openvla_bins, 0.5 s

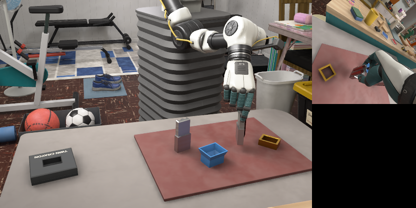R 230 25 836, 0 91 41, -13 41 -90, 19, tips 15 23 124, 15 71 125, 6 44 66, -10 40 59, -21 39 53. Base. Camera 487, 0 -91 -41

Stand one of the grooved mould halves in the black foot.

49 118 89 128 168 145 12 128 128 128 128 128 128 128 129 125 127 129 126 128 129 126 128 128 128
